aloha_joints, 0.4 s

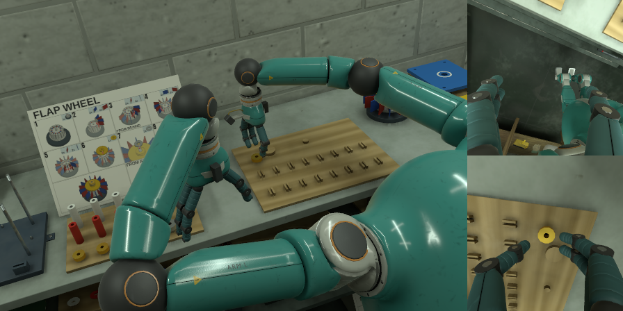R joints 126 29 -78 53 -81 95 -120, 617 3 59, 0 0 -100, 99 -15 0, 46, tips 0 -33 145, 12 30 147, -12 30 147. L joints 150 109 -78 127 -51 111 -32, 311 319 208, 0 0 -100, 0 -100 0, 126, tips 0 75 145, 12 -74 147, -12 -74 147. Torso joints 365. Base. Camera -270 594 777, 71 -41 -57, -57 -81 -13
[2.609, 1.898, -1.370, 2.224, -0.883, 1.946, -0.564, 1.00, 0.000, 0.075, 0.145, 0.012, -0.074, 0.147, -0.012, -0.074, 0.147, 2.205, 0.505, -1.356, 0.918, -1.420, 1.655, -2.089, 0.37, 0.000, -0.033, 0.145, 0.012, 0.030, 0.147, -0.012, 0.030, 0.147, 0.365, 0.000, 0.000, 0.000]

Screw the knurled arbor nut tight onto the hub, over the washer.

[2.609, 1.899, -1.370, 2.224, -0.883, 1.945, -0.565, 1.00, 0.000, 0.075, 0.145, 0.012, -0.074, 0.147, -0.012, -0.074, 0.147, 2.186, 0.494, -1.362, 0.921, -1.433, 1.629, -2.092, 0.36, 0.000, -0.032, 0.145, 0.012, 0.031, 0.147, -0.012, 0.030, 0.146, 0.365, 0.000, 0.000, 0.000]
